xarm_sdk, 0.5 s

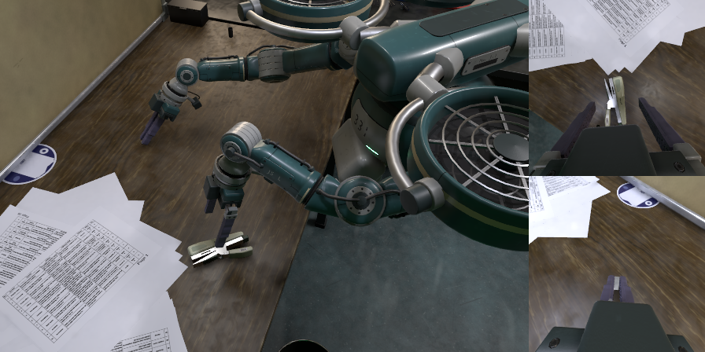R 502 -461 15, 65 -1 -76, -2 -100 0, 9. L 449 -48 98, 29 -4 -96, -12 -99 0, 80. Camera 576 462 834, -28 -60 -75, -90 43 0
right.set_servo_cartesian([502.3, -461.4, 14.7, -180.0, -40.2, -1.0])
right.set_gripper_position(96)
left.set_servo_cartesian([449.1, -47.9, 98.3, 179.9, -17.2, -7.1])
left.set_gripper_position(850)

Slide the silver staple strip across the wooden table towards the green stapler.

right.set_servo_cartesian([452.6, -436.3, 26.7, -180.0, -40.3, 11.4])
right.set_gripper_position(63)
left.set_servo_cartesian([448.9, -47.8, 98.0, 179.9, -17.2, -7.1])
